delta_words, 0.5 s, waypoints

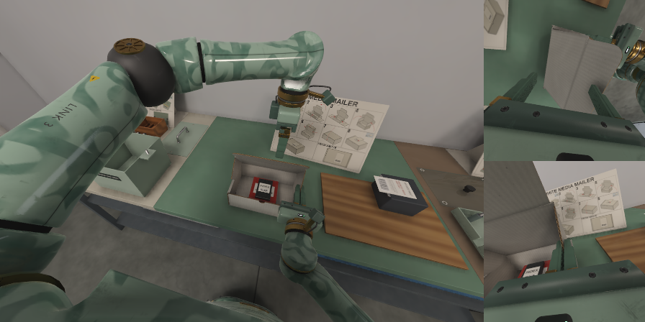R 187 439 298, 27 3 96, 96 3 -27, 2. L 116 298 370, -1 100 0, -25 0 -97, 100. Base. Head 14 46. Camera 1424, 0 72 70, 100 0 0

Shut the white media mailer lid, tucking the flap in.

R up 1 near 1 tipaway 1 close 2 L left 6 down 49 near 33 cw 1 B500500500 E499500
